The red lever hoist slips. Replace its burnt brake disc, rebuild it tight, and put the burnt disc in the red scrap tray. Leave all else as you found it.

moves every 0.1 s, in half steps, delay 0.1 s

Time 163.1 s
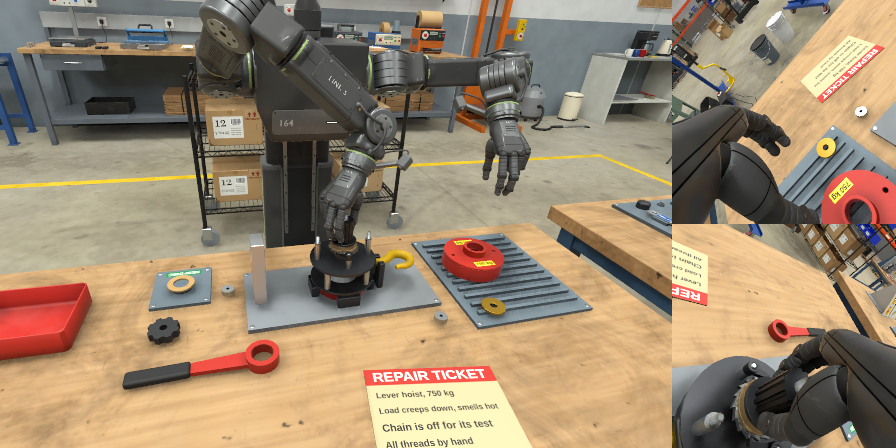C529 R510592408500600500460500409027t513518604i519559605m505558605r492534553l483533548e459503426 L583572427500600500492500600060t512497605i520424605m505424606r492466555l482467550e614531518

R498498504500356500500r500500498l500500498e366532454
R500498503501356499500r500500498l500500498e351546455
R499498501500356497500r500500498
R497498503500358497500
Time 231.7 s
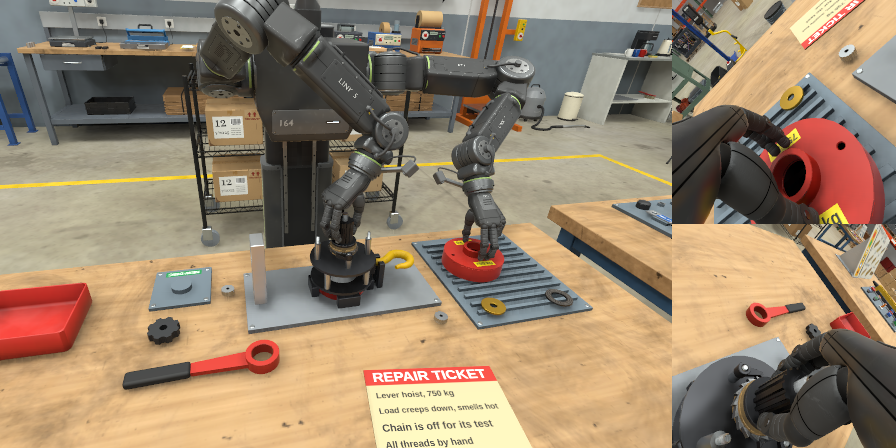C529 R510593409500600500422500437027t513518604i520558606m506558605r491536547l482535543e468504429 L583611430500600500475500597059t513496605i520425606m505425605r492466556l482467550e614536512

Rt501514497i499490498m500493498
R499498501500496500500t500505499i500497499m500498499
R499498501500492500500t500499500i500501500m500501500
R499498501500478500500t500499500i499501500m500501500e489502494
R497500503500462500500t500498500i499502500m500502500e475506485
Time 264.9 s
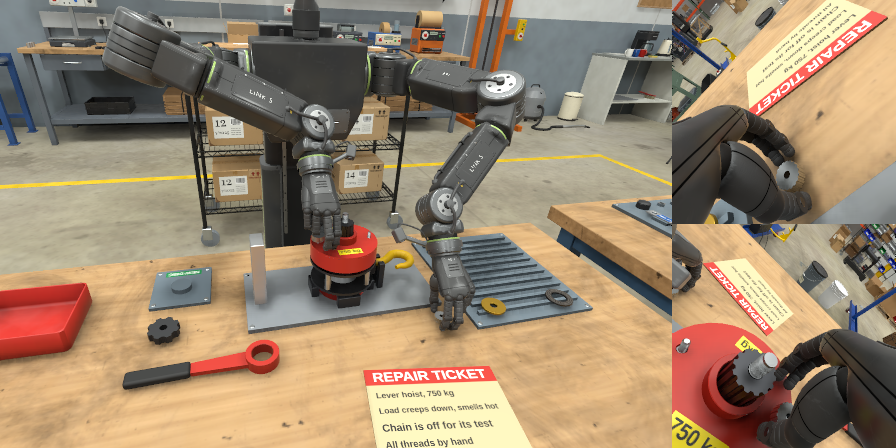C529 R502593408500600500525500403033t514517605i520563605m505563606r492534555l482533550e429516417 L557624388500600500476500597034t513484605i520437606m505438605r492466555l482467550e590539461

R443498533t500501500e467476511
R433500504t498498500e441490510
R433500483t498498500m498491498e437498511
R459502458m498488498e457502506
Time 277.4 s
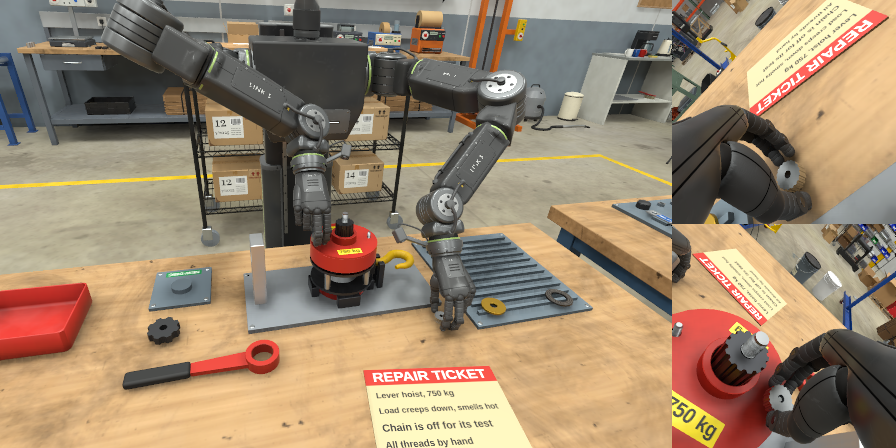C529 R498593406500600500512500401017t508524604i521552605m505555605r492534549l482534544e430511418 L557624388500600500476500597034t513484605i520437606m505438605r492466555l482467550e590539461

hold
Rt511521493m499488495r500501499
R497500503500502500500
hold
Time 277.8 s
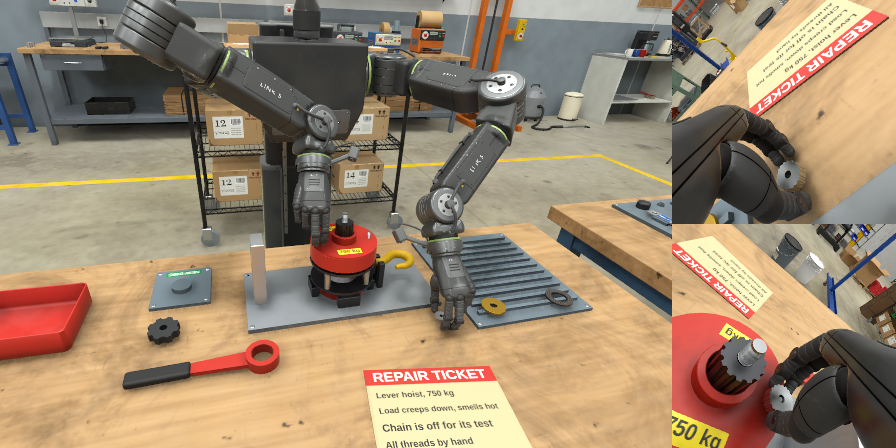C529 R498593406500600500505500400017t508524604i521552605m505555605r492535547l482535543e433510418 L556624388500600500476500597034t513484605i520437606m505438605r492466555l482467550e590539461

Rt512521493r499501500
Rt506511498i499495499m500494498 Lt500494500i500507500m500505500
Rt499500500i500499500m501500500r500499500
Rt499499500i500501500m500501500r501499500 Li500507500m500505500
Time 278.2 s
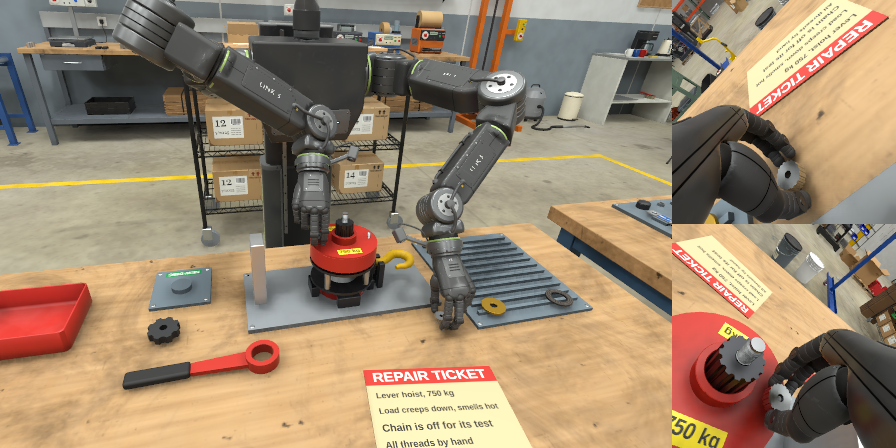C529 R498593406500600500505500400018t509523604i521553606m505555606r491536547l482535543e432510418 L556624388500600500476500597026t513480605i520442606m505441605r492466555l482467550e590539461

Rt500498500m500502500 Lt500495500i500507500m500505500
Rt501498500i499502500m500502500 Lt500495500i500507500m500505500
Rt501497500i500502500m500503500 Lt499500500i500502499m500505500
Rt502493500i500510500m500508500r500499501l500499503 Lt500495498i500505498m500502499
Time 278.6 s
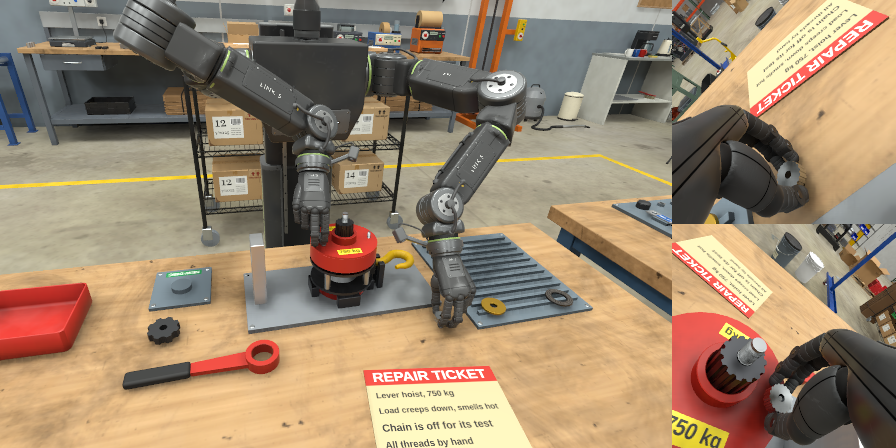C529 R498593406500600500504500400023t508521604i521556606m505558606r492535547l482535543e433511418 L557624388500600500476500597020t513479605i520447606m505445606r492466555l482467550e591539461

Rt503494500i499509499m500506499r499499505 Lt501486496i499508497m500505497r500500498l500500498
Rt503496500i499506499r499499504l500498505 Lt502477493i498511497m500507496
Ri499502500l500499503 Lt502477492i498511496m500509496r500500497l501500498
Rt502500500r500501503l500500503 Li498512496l501500498
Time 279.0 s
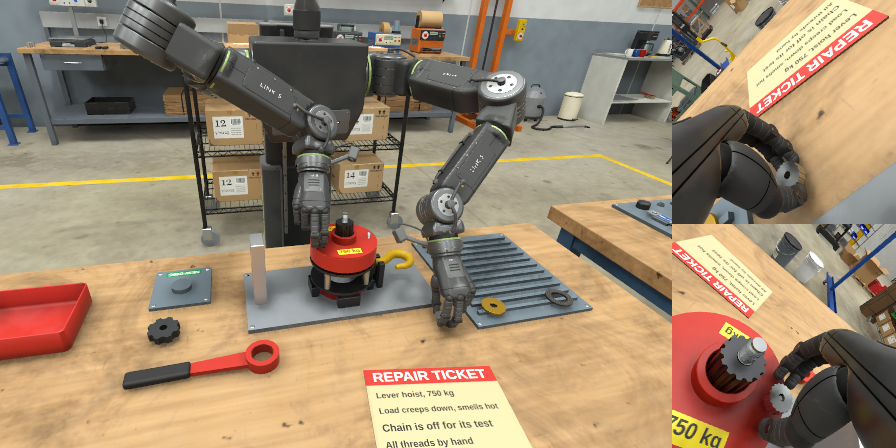C529 R498593406500600500504500400036t511515604i520564605m505564605r491534551l482533547e433511418 L557624388500600500476500597018t512477604i520447606m505446605r492466553l482467549e590539461

Rr500500504l501500501 Lt503479493r500500498
R499490501500498500500l501500501 L499484501m499510496r500500498l500500498
R499474501500494500500r500500502l501500501 L499458501r500500498l500500498
R493458493500490500500 L494432505500498500500
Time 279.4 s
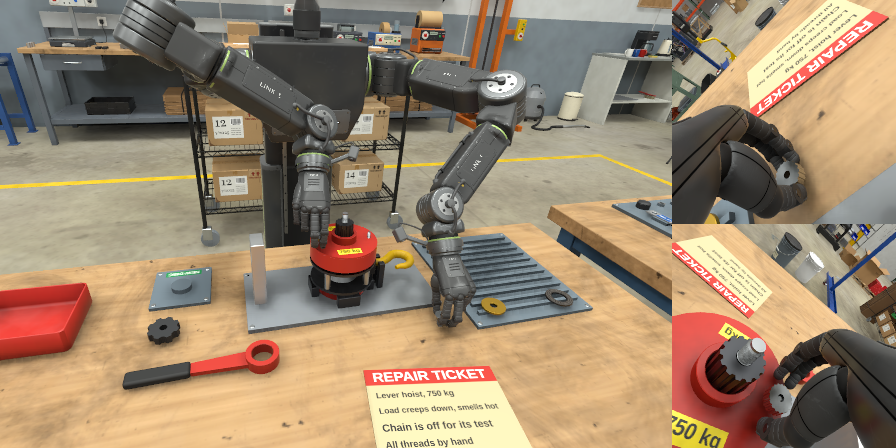C529 R498592406500600500505500400036t513515604i520564606m505564605r492534555l482533549e432510419 L557622388500600500476500597017t513477604i520448606m505446605r492466551l483467546e591538462

R480446478l500500501e457468515 L484418515500494500500r500500498l500500498
R461462457500492500500e440480514 L469416523500486500500
R442496434500492500500e429504508 L452420533500480500500
R427532417500490500500 L436426542501474499500r499499498l500499499
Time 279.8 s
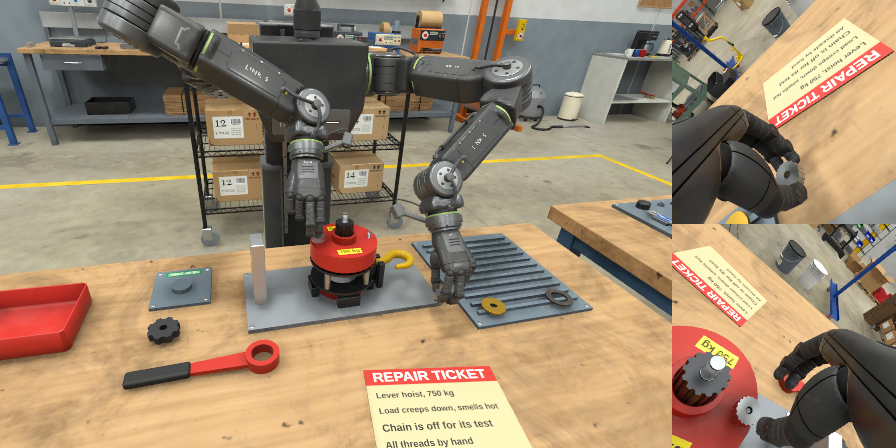C529 R492587398500600500511500401036t513515604i520564606m505564605r492534555l482533550e423506421 L552607392500600499468500595017t513477604i520448606m505446605r492466549l482467544e592530463

R419550406499490499500e411568497 L426430549501470499500
R417558403499490499500e405588500 L418432553501466499500e463456471
R413560401499490499500e413588503 L418432556500464500500e442434466
R413562401500490500500e425584509 L418434556500466500500e425414463
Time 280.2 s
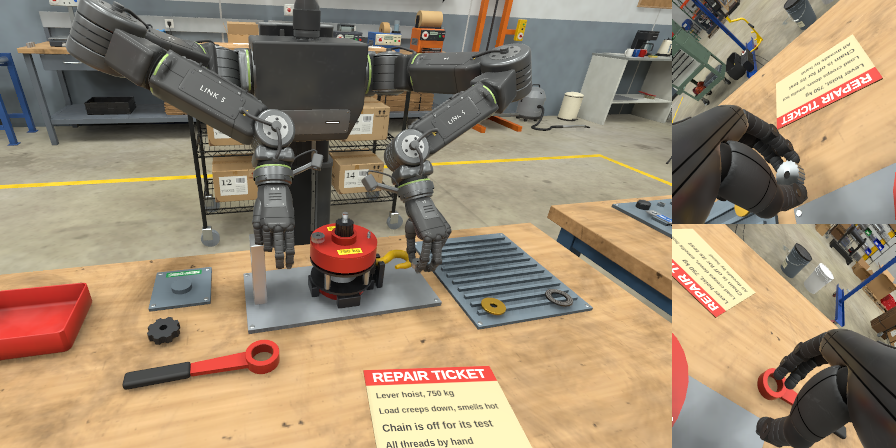C529 R480595384500600501517501401036t513515604i520564606m505564605r492534555l482533550e409518421 L540597399500600499453501588017t513477604i520448606m505446605r491466548l482466544e587523460

R413562401499488501500 L422440554503466500500e415404466
R413562401497488500500 L431448549503470500500e413412473
R415560401497490500500e471554507 L441460543501474499500t504479492r500499499l500499499e419426479
R424554410497490500500e480554505 L450474537501478499500e423440484
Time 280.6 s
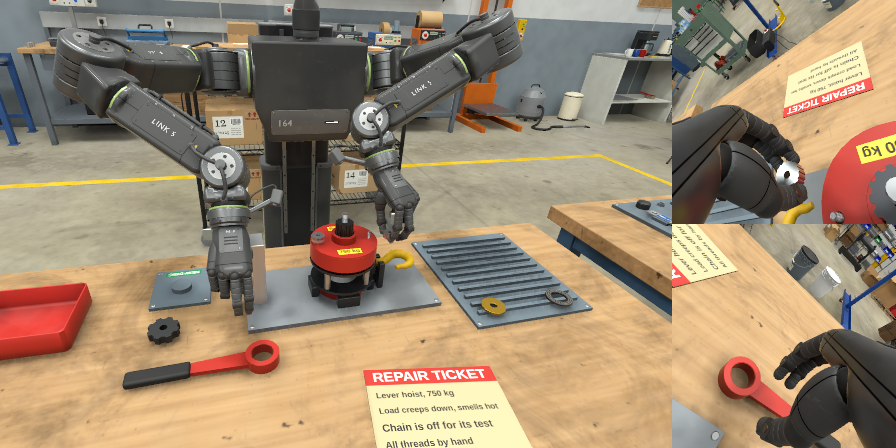C529 R464606365500600501524501403036t513515604i520564606m505564605r492534555l482533550e400528422 L527588407500600499437500578017t513477604i520448606m505446605r491465547l482465543e574508455

R437546425 L455486533501480499500e424452485
R454532447497494500500 L463494528500482500500e438464489
R474516472 Le462480494
R491506490 Lt501479493r500499500
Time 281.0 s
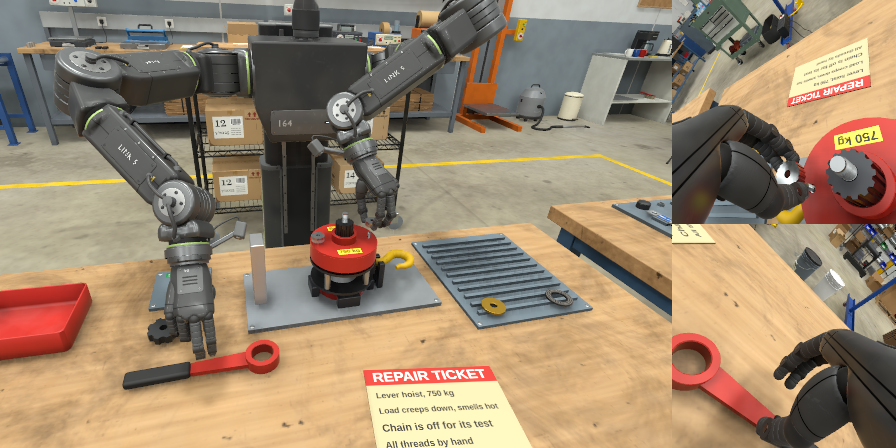C529 R457612356500600500527500404036t513515604i520564606m505564605r492534555l482533550e399533423 L522587411500600499430501572017t514476604i521447606m505446605r491465547l482465543e564501453

hold
hold
hold
L500500503
